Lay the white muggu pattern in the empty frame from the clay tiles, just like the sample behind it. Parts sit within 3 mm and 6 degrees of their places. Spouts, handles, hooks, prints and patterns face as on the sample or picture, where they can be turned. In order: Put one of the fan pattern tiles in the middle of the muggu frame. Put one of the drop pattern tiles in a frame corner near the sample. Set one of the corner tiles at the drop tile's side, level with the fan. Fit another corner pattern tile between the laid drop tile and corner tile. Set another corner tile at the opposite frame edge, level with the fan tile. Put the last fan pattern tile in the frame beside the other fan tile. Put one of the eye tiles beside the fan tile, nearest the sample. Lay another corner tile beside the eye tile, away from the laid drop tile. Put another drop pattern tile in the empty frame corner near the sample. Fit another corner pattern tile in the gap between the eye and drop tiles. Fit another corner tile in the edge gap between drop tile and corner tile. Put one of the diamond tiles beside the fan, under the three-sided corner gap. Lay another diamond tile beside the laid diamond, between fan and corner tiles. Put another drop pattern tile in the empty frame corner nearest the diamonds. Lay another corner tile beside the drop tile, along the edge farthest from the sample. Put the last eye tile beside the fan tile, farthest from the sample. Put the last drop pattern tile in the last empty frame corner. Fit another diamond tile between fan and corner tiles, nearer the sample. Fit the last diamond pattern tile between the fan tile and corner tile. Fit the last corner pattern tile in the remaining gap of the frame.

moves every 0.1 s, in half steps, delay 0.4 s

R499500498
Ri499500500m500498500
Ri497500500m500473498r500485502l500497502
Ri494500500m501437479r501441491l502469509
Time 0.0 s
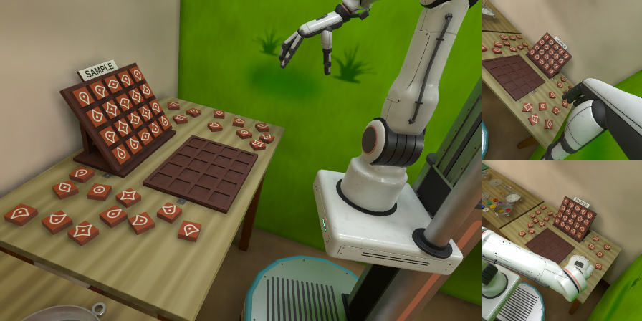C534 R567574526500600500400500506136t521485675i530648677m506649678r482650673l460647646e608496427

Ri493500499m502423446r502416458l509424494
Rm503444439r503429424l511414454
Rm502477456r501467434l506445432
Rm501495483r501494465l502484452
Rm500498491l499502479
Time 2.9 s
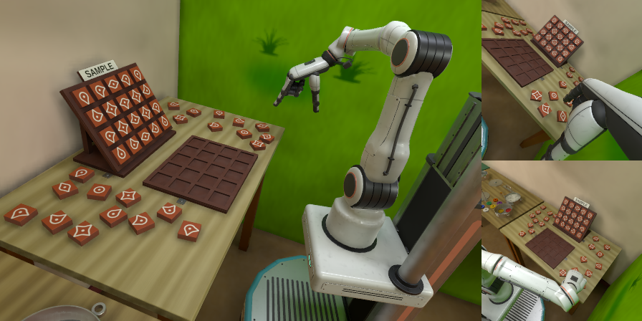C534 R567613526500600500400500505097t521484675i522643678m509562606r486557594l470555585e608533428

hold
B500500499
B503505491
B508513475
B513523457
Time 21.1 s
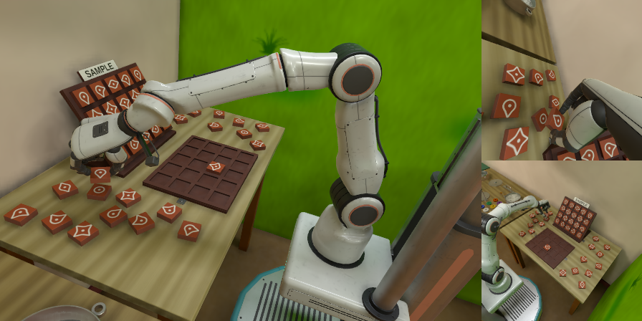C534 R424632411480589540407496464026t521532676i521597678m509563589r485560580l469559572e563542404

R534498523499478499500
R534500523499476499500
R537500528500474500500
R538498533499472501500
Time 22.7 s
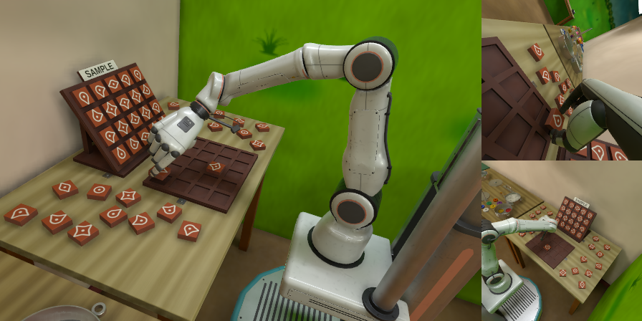C534 R459639432453588507471492405026t521532676i521597678m509563589r485560580l469559572e577538415

hold
hold
hold
R503498500
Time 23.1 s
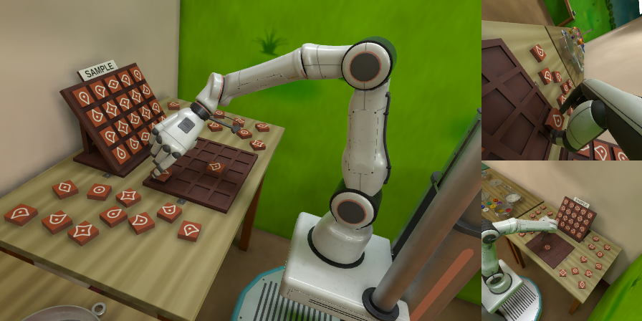C534 R459640432454588507471493405026t521532676i521597678m509563589r485560580l469559572e576538416

hold
hold
R503498500
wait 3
R500506497503502500500
R499514496503504500500
R500512497503504500500
R503506500501502499500
R500504500503500492500
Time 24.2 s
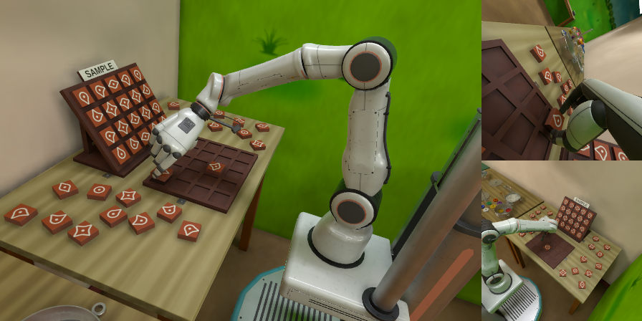C534 R460640432454588507471493405026t521532676i521597678m509563589r485560580l469559572e576538416

R496504498506500486500
R496502498506500489500
hold
hold
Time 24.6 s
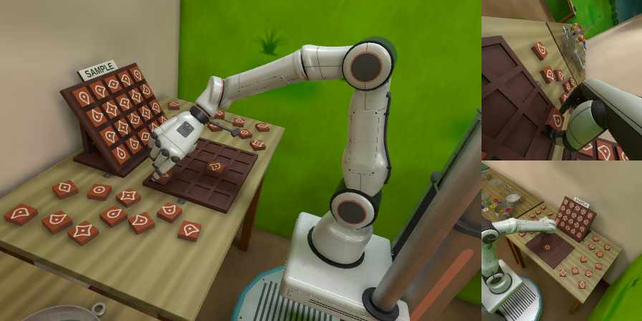C534 R459642432455589510469495405026t521532676i521597678m509563589r485560580l469559572e576538415

hold
hold
Rt501507499i501494499
R503498500499500499500t500499500i500499500
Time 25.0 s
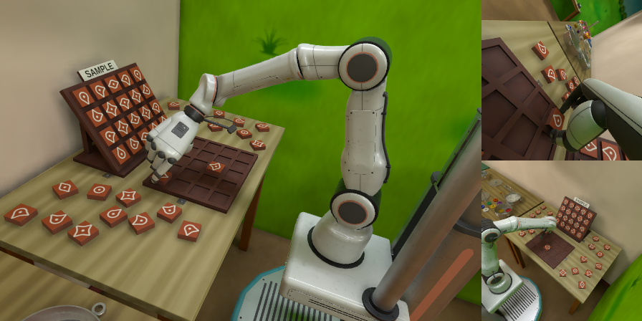C534 R459643432461591513469500405026t521533676i521597678m509563589r485560580l469559572e574539415

Ri500501500
R500496500t500498500i500501500
R500482500t500498500i500502500
R503462500t500497500i500503500
R495452491500502500500t500496500i500506500m500499506r500500504l501498505
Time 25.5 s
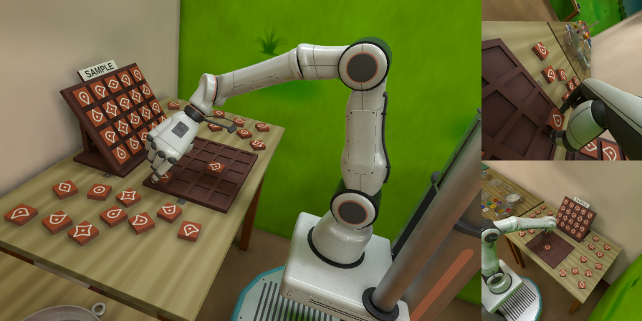C534 R459643432462591513469500405028t522531677i521598678m509563589r485560580l469559572e574539415

R477460475499504496500i500506500m500498510r500498505l500498505
R457476456496506490500i500504500m500499512r501496506l501498508
R437490441493508487500m499500509r500498507l501499506
R428496430493510487500m499500506r500499506l501500504
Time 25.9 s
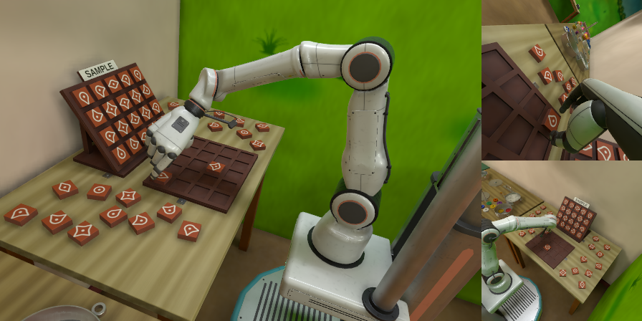C534 R459638432462591513469500405032t521529676i521601678m509563589r485560580l469559572e575538415

R427496426492510486500m500500504r500501505l500500502
R427496426491510487500r500500503l500500502
R425496427491512487500r500500503
R428498430492512488500l501500502
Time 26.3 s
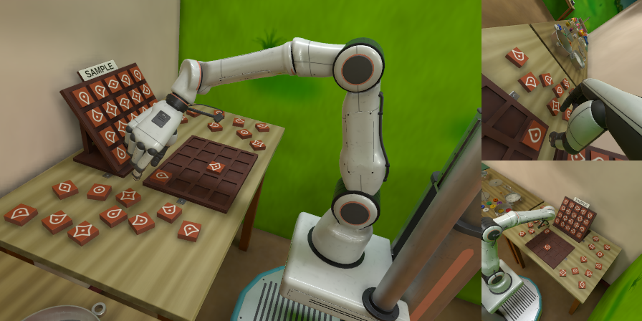C534 R448634421470595512464500407036t521527676i521606678m509562602r486557588l469556581e570540414

R427496429491510490500l501499501
R428496430491510490500l501499501
R427498429489510488500
R431510433489510491500
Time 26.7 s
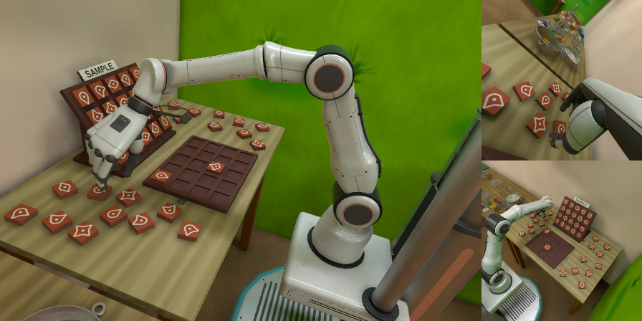C534 R433634405483598508456500410036t522526676i521606678m509562605r486557593l469556583e555546413

R437530441490510493500
R455534457492508494500
R474526475
R489510491497502503500
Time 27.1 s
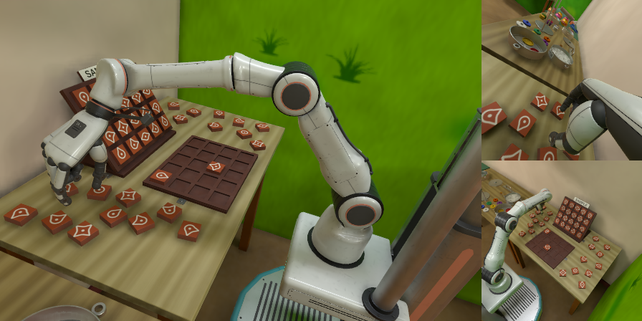C534 R418634389494600503449499414036t522526676i521606678m509562605r486557594l470555584e539556411

hold
hold
R501498501499500501500
hold
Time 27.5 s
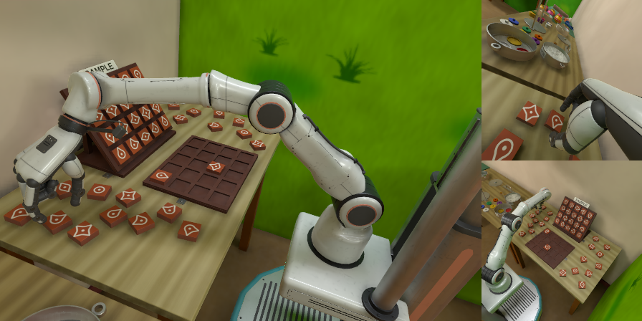C534 R409640380499600499445499416036t522526676i521606678m509562605r486557594l470555584e527568408

hold
hold
R501498501
R497508497
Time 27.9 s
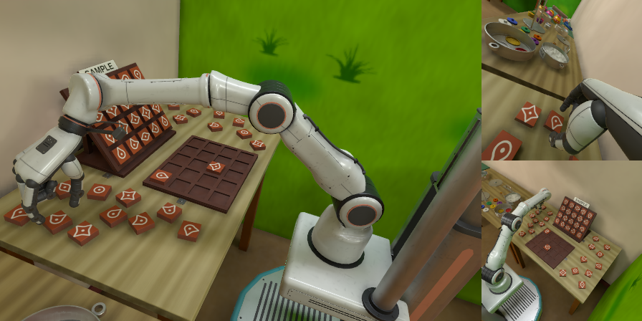C534 R409641380499600498445498417036t522526676i521606678m509562605r486557594l470555584e527568408

R495518491500498500500
R496524493
R501520499
R504512502499500501500
hold
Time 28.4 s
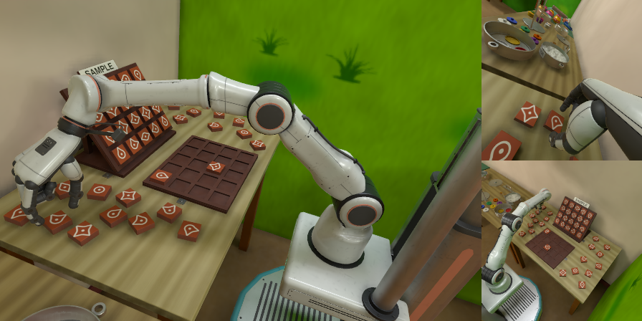C534 R408642379499600498445498416036t522526676i521606678m509562605r486557594l470555584e527568408

hold
R501498501
hold
hold
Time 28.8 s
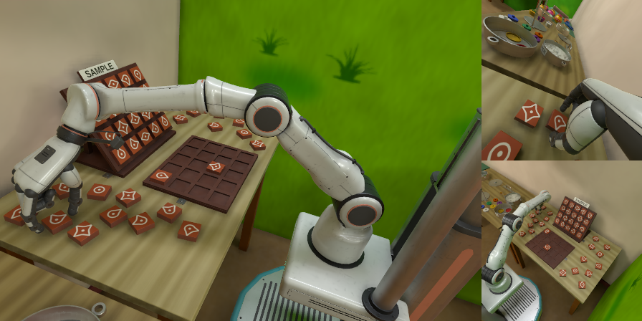C534 R408646379498600498446497416036t522526676i521606678m509562605r486557594l470555584e526570408

hold
Rt500506500i500494500
R503498500500502500500t500511500i500488500
R503498500500504500500t500512500i500488500
Rt499506500i500487500
R501498501500502500500t500502499i500495499
R501500501500502500500t501507498i502491497m500500496r500501496l500501497
R503500503500504500500t501513497i502488496m500499495r500500496l501501496
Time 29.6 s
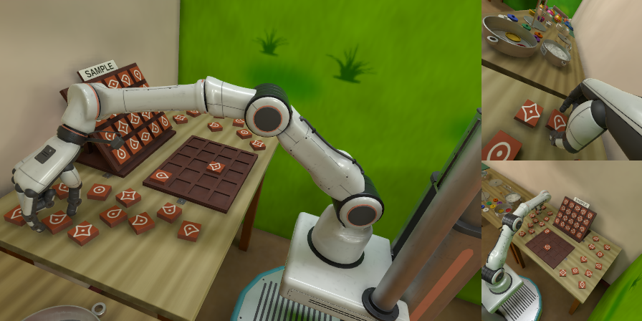C534 R408646379498600498445497416028t522531677i521601678m509562605r486557594l470555584e526570408

R503494503i501489497m500500495r500500496
R503472500t501514497i501488497m500500495r500500496l501501496
R507448502500502500500m500500495r500500496
R526438514500506503500m500500496r500501496l500501497
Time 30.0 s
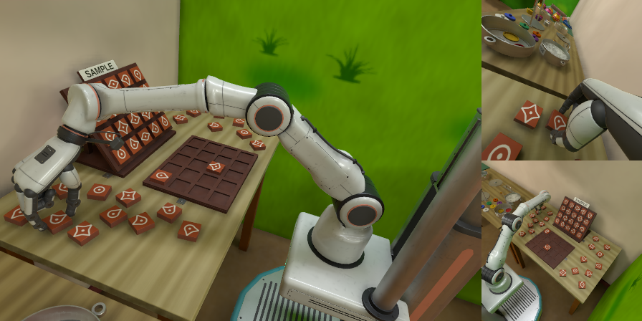C534 R408646378499600498444497417027t521532677i521597679m509562604r486557593l470556584e526569408

R548446526500512503500t501513498m500500496r500501496l500501497
R566460534500522503500i502487498m500500496r500501496l500501497
R576474539500532500500
R584484545500536500500i502487497m500501497r499501497l500501497
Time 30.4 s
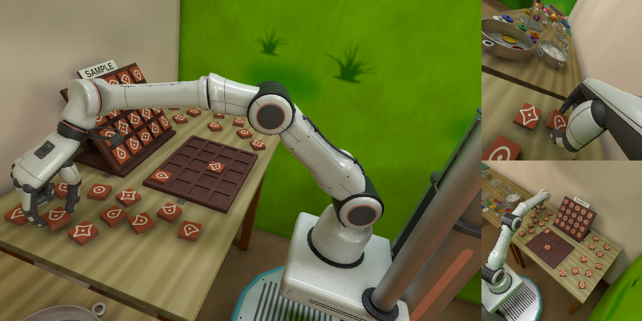C534 R408641379499600498442497419025t521533676i521598678m509561597r486557587l470557578e527568407

R590492548501540501500
R598496551501544501500
R601498551503544500500m500502498r500502498
R602498553503544500500
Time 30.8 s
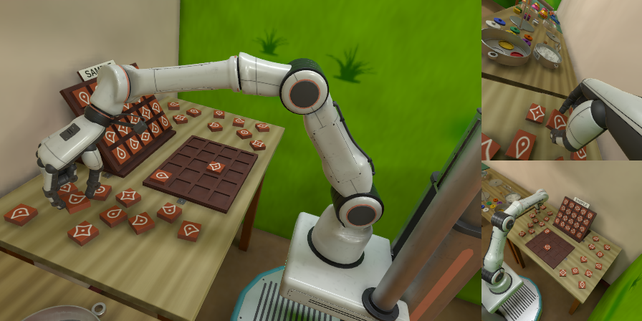C534 R421633385496600498430496429025t521533677i522598678m509561592r486558583l470558575e545552408

R602500553503544500500
R602500553504546499500
R601498551504546499500
R600498552504544499500
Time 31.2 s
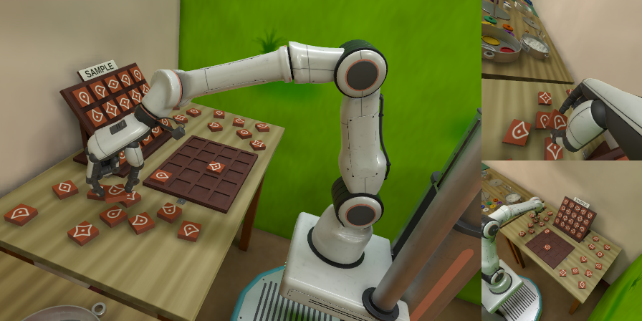C534 R441632397494600499411494455026t521533677i522598678m509563590r486559580l469559573e571539407

R597498552506542497500
R594506552506542497500
R584526548506540497500
R569542540504534496500
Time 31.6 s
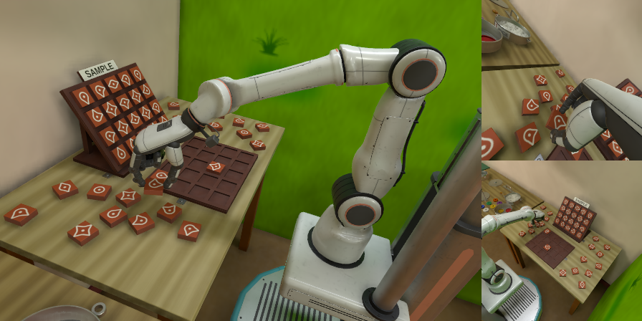C534 R463632408492600502401492488027t521533677i522598678m509564589r486560580l469559573e597535404

R543534526504520496500
R522518515504510496500
hold
hold
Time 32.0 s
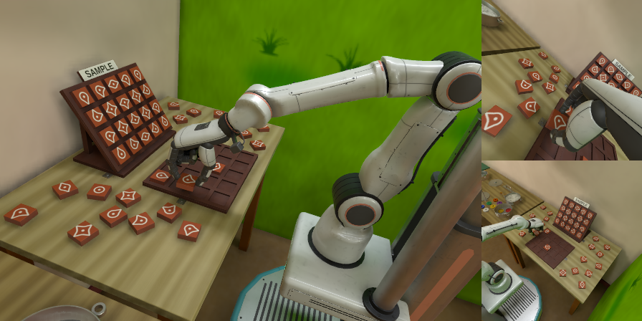C534 R483635419492600506402491519027t521533677i522597678m509564589r486560580l469559573e617538401

R499498501501500499500
hold
hold
hold
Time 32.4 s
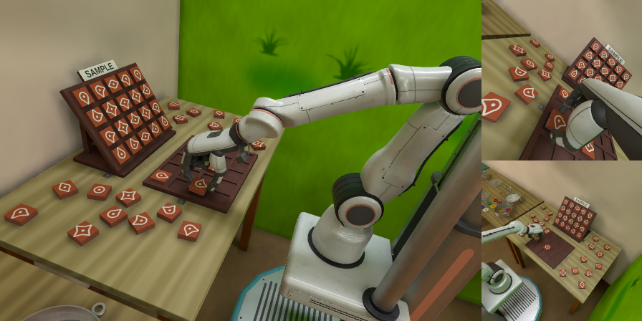C534 R489640422494600508405492529027t521533677i522597678m509564589r486560580l469559573e621539401

hold
hold
R500500503
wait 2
Rt502514497r499501499
hold
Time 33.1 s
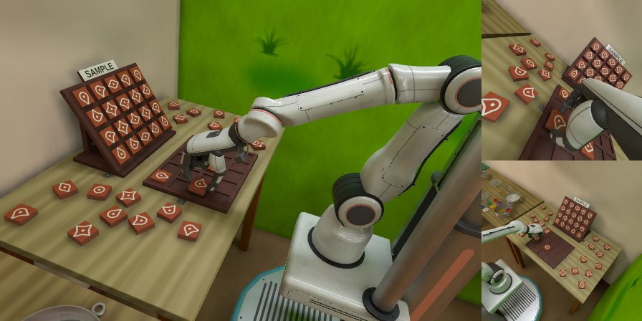C534 R489640423494600508405492529027t521533677i522597678m509564589r486560580l469559573e621539401

hold
R501506499499500499500
R502512496500502497500
R502512496500502497500
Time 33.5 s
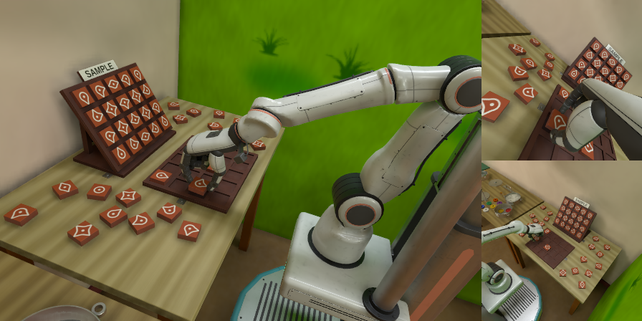C534 R489640423494600508405492529027t522533677i522598678m509564589r486561579l469559572e620539401

R501506499499500499500
R500506503492498497500
R498506504486500494500
R497502506487500495500
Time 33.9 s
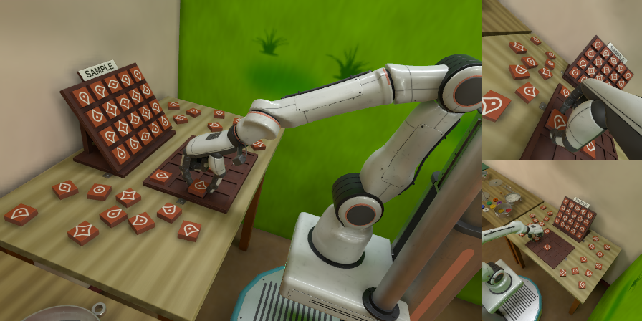C534 R489642422496600508405494530026t522533677i522598678m509564589r485561579l469559572e619538402

hold
hold
hold
hold
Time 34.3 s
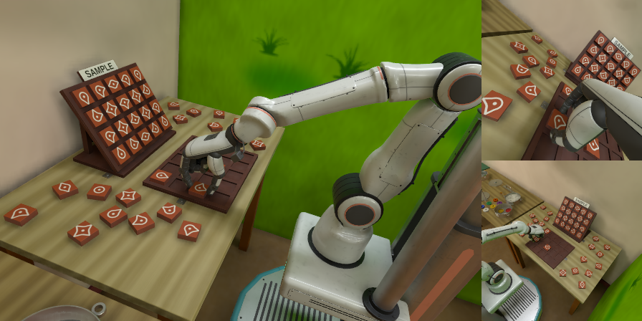C534 R489643422499600502405499530026t522533676i522598678m509564589r485561579l469559572e617538401

Rt501507499i501494499
Rt499500500i500499500
R501500501499500501500t500499500i500501500
R501498501t500498500i500501500
R501484501t500498500i500502500
R500462500501500499500t500498500i500503500
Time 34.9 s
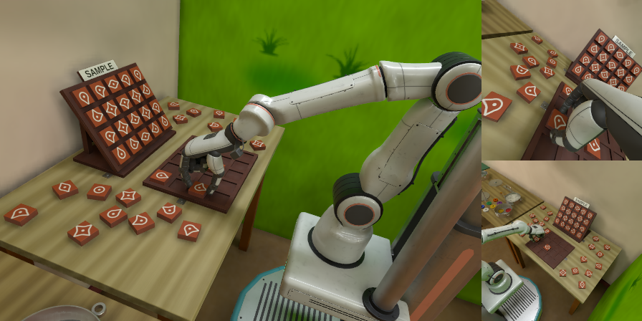C534 R489643422499600500404499529027t522533677i522598678m509564589r485561579l469559572e616537401

R493452490501504499500t500496500i500506500m500498506r500498505l501498503
R478460474500510500500m500497510l501496505
R462476453500518500500m500497511r501496506l501497507
R448490437500526500500t500499500m499500509r500499507l500499504
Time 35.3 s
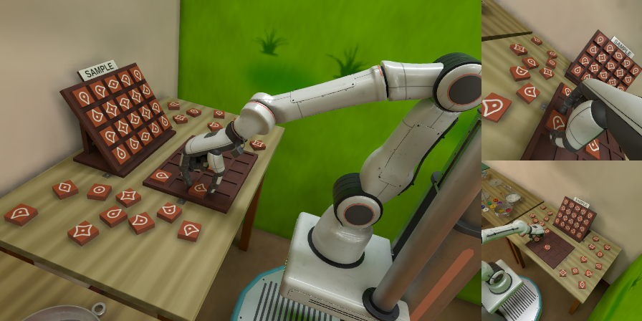C534 R489641423499600500404499529031t522531677i522600678m509564589r485561579l469559572e617538400

R438496427500530500500m499501506l501500503
R435500424500530500500m500501504r500500506l501500502
R437500422501530501500r500500503l501500502
R437500422500532503500r500500503l500500502
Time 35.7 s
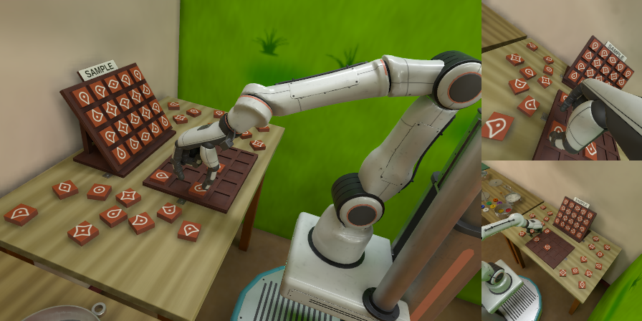C534 R483633415499600500408499539035t521527677i522606678m509561600r486557586l469556578e616537403

R439510428500530503500m500500501r500500502l500500503
R446530435499524501500
R461536452499518501500l501500502
R478526474499510501500
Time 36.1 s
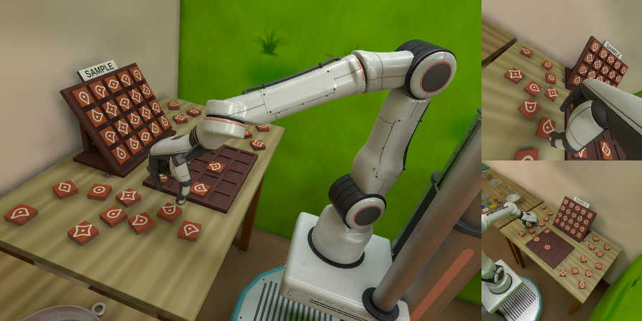C534 R469633398499600502419498559036t522527677i522606678m509562605r486557592l470556581e598535405

R492510491499504501500
hold
R503500500
hold
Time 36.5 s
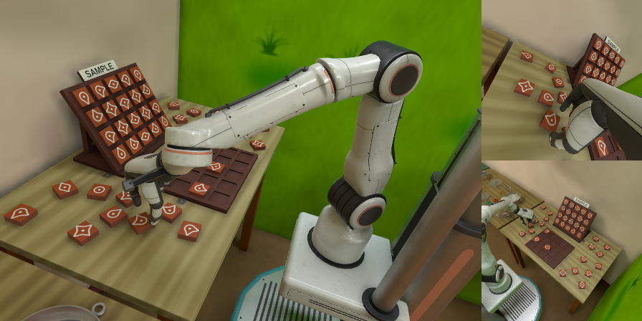C534 R459639386499600502431497572036t522527677i522606678m509562605r486557594l470556584e578537398

hold
hold
R498504504500498500500
R495516507500496500500
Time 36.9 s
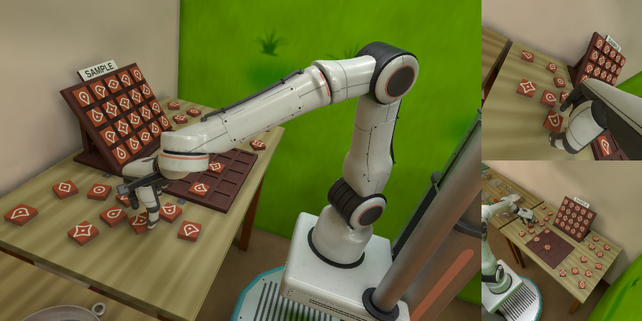C534 R458640385498600502432498573036t522527677i522606678m509562605r486557594l470556584e576538397

R494524508500496500500
R497524506
R499518501
hold
hold
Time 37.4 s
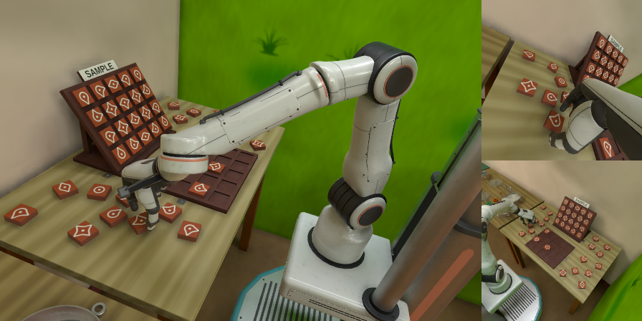C534 R458643385499600502430498571036t522527677i522606678m509562605r486557594l470556584e575538397

hold
hold
hold
Rt500506500i500494500
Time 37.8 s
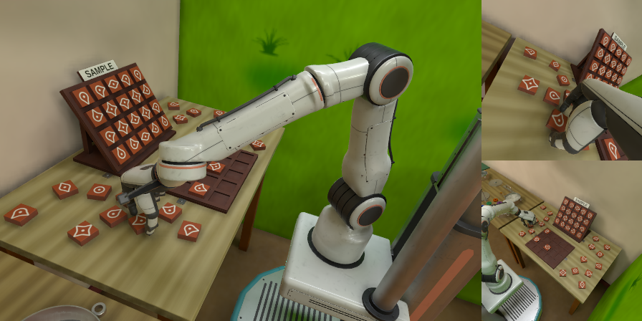C534 R457646386498600502430498571036t522527677i522606678m509562605r486557594l470556584e573538397

Rt500512500i500488500
R503498503499502501500t500512500i500488500
R503498503499504501500t500506500i500491500
R501498501500504500500t500503499i500495499m500500499r500500499l500500499
Rt500508497i501491497m500500496r500500496l500501497
R501500501500502500500t501513496i502488496m500499495l501501496
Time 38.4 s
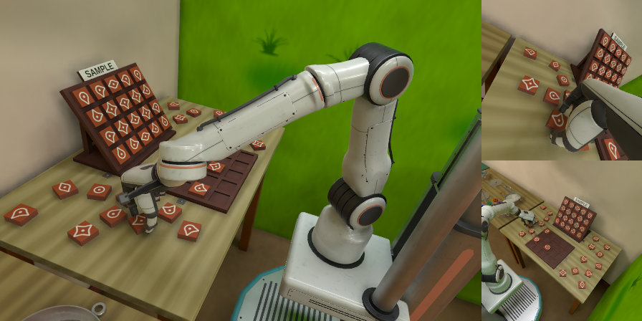C534 R457646386498600502430498571026t522533677i522600679m509562605r486557594l470556584e574538397

R501494501500504500500t501513497m500500495r500500496l501501496
R503472500t501514498i501487498m500500495r500500496l501501497
R503450503m500500496r500500496l501501497
R509444519500506500500m500500496r500501496l500501497
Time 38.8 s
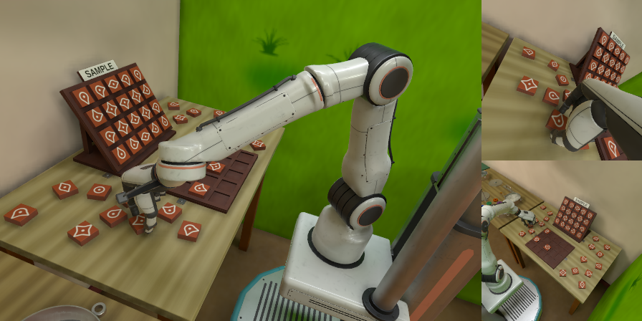C534 R457646386498600502432498573026t521533677i521598678m509562603r486557591l470556582e573539396

R515448535501516499500i502486497m500500496r500501496l500501497
R522460550503532500500m500500496r500501496l500501497
R527472562504546499500m500500496r499501496l500501497
R528486569503554497500
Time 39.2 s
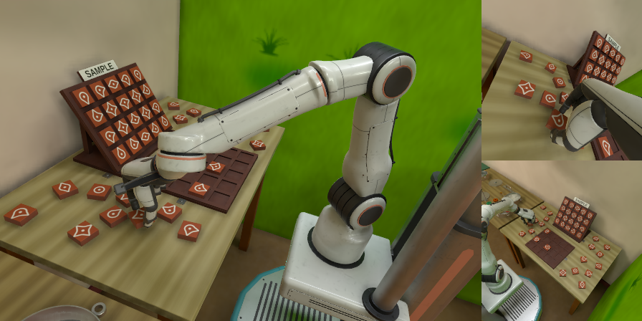C534 R457639386498600502433497574025t521534677i521599678m509562597r486557587l470557578e575538397

R528496569504554496500i501487497m500501497r499502498l500501498
R530500571504554496500
R530502571504554496500m500502498r500502498
R528500572504554496500
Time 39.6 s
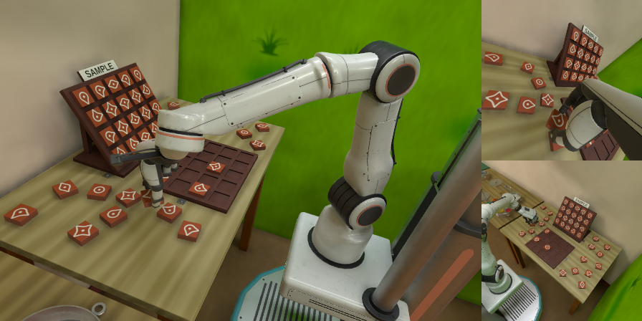C534 R462632398499600504455496589025t521534677i522598678m509562592r486558582l469559574e577537398

R527504571505552493500
R526524563503548494500
R523544555504540496500
R515538537504526496500
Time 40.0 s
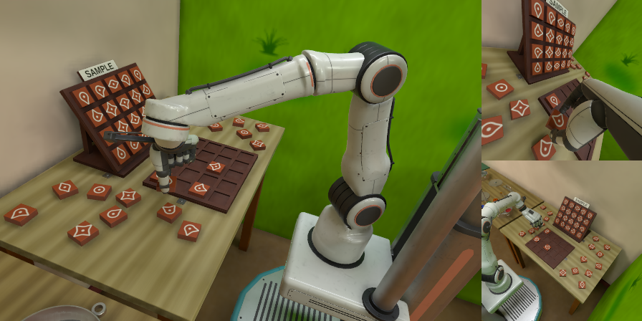C534 R468632413502600505493495600026t521534677i521598678m509563589r486560580l469560573e572539399

R509520519503514497500
R504506507
hold
hold
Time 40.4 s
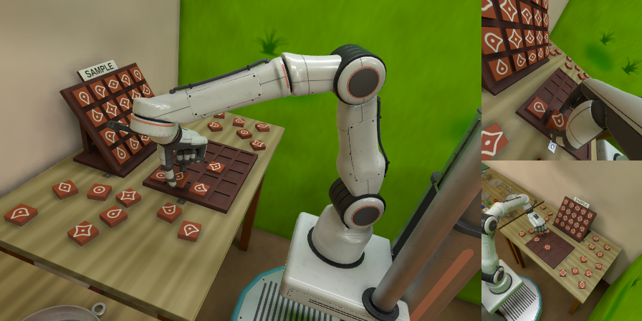C534 R473638425507600505525493597026t521534677i521598678m509564589r486560580l469560572e563541400

hold
hold
hold
hold
R503498500
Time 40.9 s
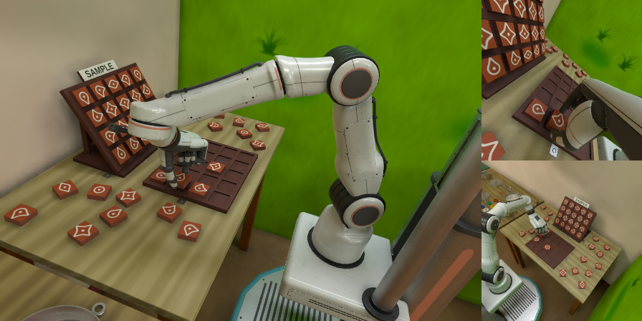C534 R473639427508600506529492595026t521534677i521598678m509564589r486560580l469560572e561543401

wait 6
R501504504497498500500
R503512506496496501500
R501512504
R499506501500498503500
R501504501497500508500
R508504503494500514500
R508502503495500513500
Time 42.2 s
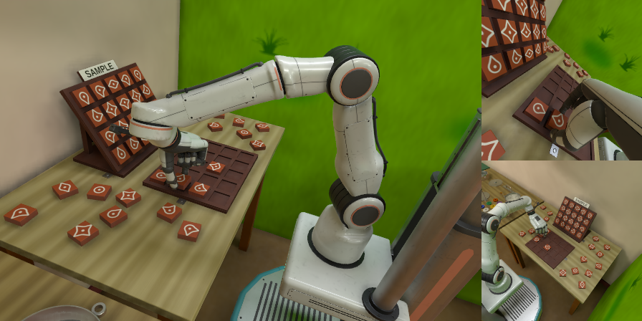C534 R473641427508600504527494596026t521534677i521598678m509564589r486560580l469560572e561542401

hold
hold
hold
hold
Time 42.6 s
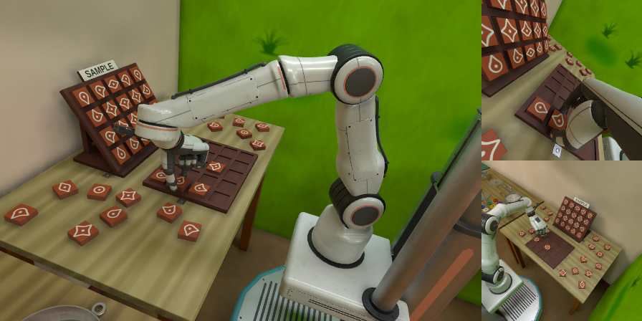C534 R473643427502600502527497596026t521534677i521598678m509564589r486560580l469560572e564541402

Rt500507499i501493499
R503498500501500501500t499500500i500499500
R503496500t500499500i500501500
Rt500499500i500502500
R501482501t500498500i500502500
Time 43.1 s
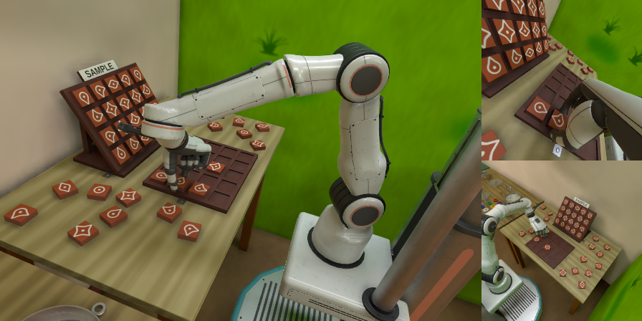C534 R473643427500600501527499596026t521533677i521598678m509564589r486560580l469560572e565541402

R501462501499500499500t500497500i500503500
R505454490499498499500t500494500i500506500m500499506r500500504l501497503
R513462469t501496500m500499508r500498505l500498504
R519476444500496500500m500499508r500496506l501497508
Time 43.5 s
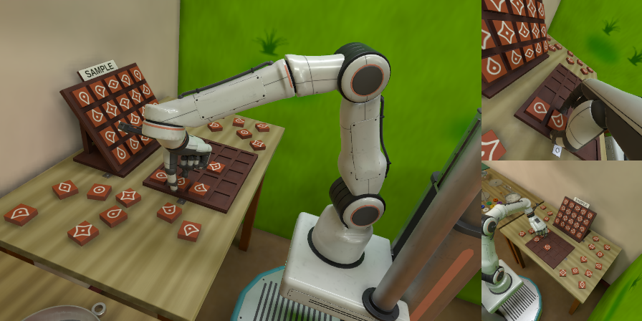C534 R474643427499600502527498596029t521532677i521600678m509564589r486560580l469560572e566541402

R526490422500492500500m499500509r500498508l500499505
R529498411500492500500m499499508r500500506
R531500406499492499500m500499506r500500506l500500502
R529500408499492499500m500500503r500500503l501500502
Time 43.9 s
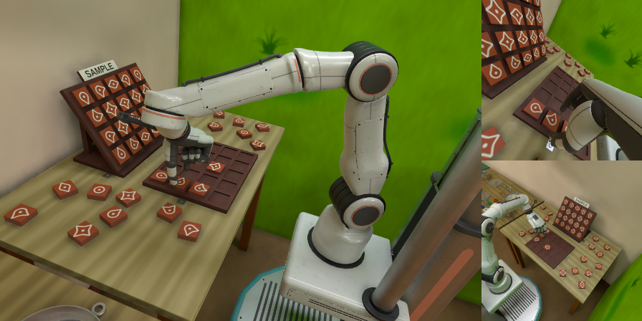C534 R475634423500600501526499597036t521527677i521606679m509563595r486559584l469557576e569539402

R529498408499492499500r500500503l501500502
R529510413499494499500l501500502
R527530423499494499500m500500501r500500501l500500502
R519538441
